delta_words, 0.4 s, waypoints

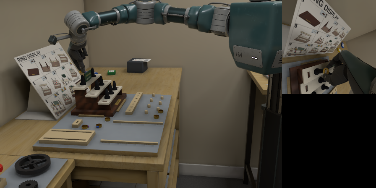R -258 276 1233, 23 96 14, -54 1 84, 9, tips 16 29 125, 15 62 126, 6 44 69, -10 41 61, -21 40 55. Base. Camera 478, -1 30 95, 100 4 0

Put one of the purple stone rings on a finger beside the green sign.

R down 2 away 1 tipaway 0 close 9t500506499i501495499m500500500r500500500l500500500 B500500500
